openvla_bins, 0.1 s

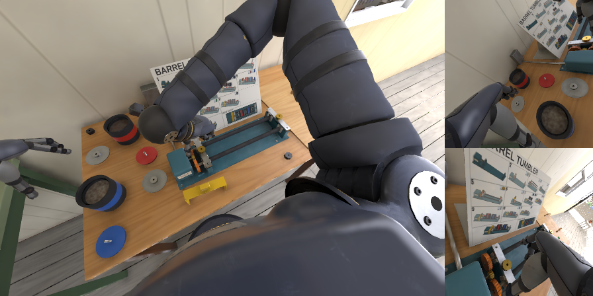R -79 -26 498, 0 52 85, 50 -74 45, 70, tips 15 -13 123, 15 101 125, 6 44 74, -10 40 66, -22 39 59. L -434 57 372, 0 52 85, -8 85 -52, 96, tips 15 12 123, 21 -106 124, 4 -106 125, -13 -107 122, -28 -104 102. Base. Camera 1387, 0 -52 -85

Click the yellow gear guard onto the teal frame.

120 128 120 128 116 109 154 128 135 129 128 122 129 128 128 128 128 128 128 128 128 128 128 128 128 128 128 128 255 128 128 128 128 128 128 128 128 128 128 128 128 128 128 128 128 128 128
